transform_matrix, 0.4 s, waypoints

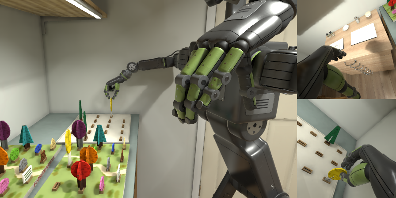R 287 -680 977, 13 -3 -99, 94 -32 14, 12, tips 15 33 125, 24 59 126, 6 61 125, -10 40 66, -21 39 59. L 357 359 1204, 0 0 -100, -100 0 0, 96, tips 15 12 123, 21 -106 124, 4 -106 125, -13 -107 122, -28 -104 102. Base. Camera 553 587 1282, -36 -90 -24, -93 37 2
right matrix: 0.318 0.939 0.133 0.287 0.948 -0.316 -0.035 -0.680 0.010 0.137 -0.990 0.977; gripper: 0.012; thumb: 0.015 0.033 0.125; index: 0.024 0.059 0.126; middle: 0.006 0.061 0.125; ring: -0.010 0.040 0.066; little: -0.021 0.039 0.059
left matrix: 0.000 -1.000 0.000 0.357 -1.000 0.000 0.002 0.359 -0.002 0.000 -1.000 1.204; gripper: 0.096; thumb: 0.015 0.012 0.123; index: 0.021 -0.106 0.124; middle: 0.004 -0.106 0.125; ring: -0.013 -0.107 0.122; little: -0.028 -0.104 0.102
base: 0.000 0.000 0.000

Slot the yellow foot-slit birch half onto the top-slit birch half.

right matrix: 0.318 0.939 0.134 0.287 0.948 -0.317 -0.034 -0.680 0.010 0.138 -0.990 0.966; gripper: 0.000; thumb: 0.015 0.041 0.125; index: 0.024 0.051 0.126; middle: 0.006 0.053 0.125; little: -0.021 0.039 0.060
left matrix: 0.001 -1.000 -0.001 0.357 -1.000 -0.001 0.001 0.359 -0.001 0.001 -1.000 1.204
